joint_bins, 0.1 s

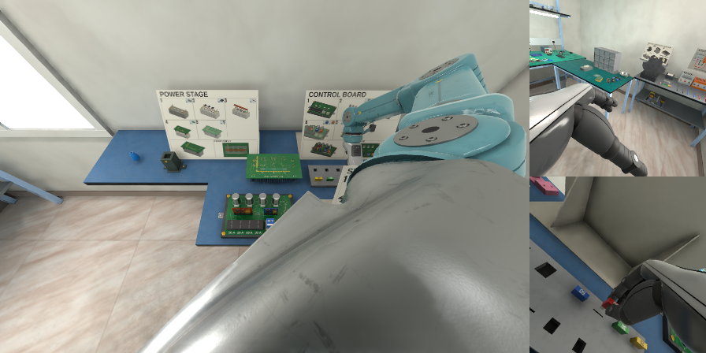R joints 51 83 -100 67 -58 76 12, 159 -580 854, 0 0 -100, -73 68 0, 2, tips 15 38 124, 22 54 126, 4 56 125. L joints 133 37 -134 141 66 -106 -148, 421 297 1185, 76 11 -64, 15 -99 0, 96, tips 15 12 123, 21 -106 124, 4 -106 125. Torso joints 404. Base. Head -44 56. Camera 90 -49 1448, 40 -38 -83, -69 -72 0

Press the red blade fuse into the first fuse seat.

133 131 131 142 116 131 137 0 128 128 128 128 128 128 128 128 128 128 128 128 128 128 128 128 255 128 128 128 128 128 128 128 128 128 128 128 128 128 128 128
